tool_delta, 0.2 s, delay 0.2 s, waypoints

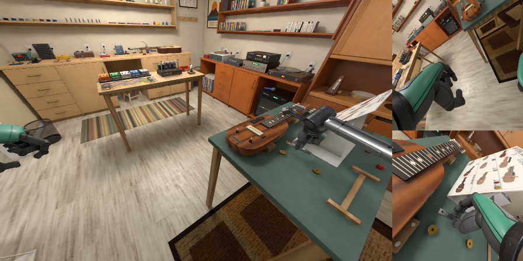R 476 415 428, 1 100 -1, 81 -1 58, 9, tips 15 32 124, 24 55 126, 7 56 125, -9 40 58, -21 40 53. L -435 285 221, 0 100 0, -68 0 -73, 13, tips 17 -27 106, 17 -67 108, 6 -43 74, -10 -40 66, -21 -39 59. Base. Head 0 30. Camera 1290, 1 62 79, 100 -1 0

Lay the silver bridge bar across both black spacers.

R531475481500500500491t502516495i498491497m499493497r499501499l500501499 L499500501500500500501t500500500i500501499m500499499r500500500l500500500 B500501500
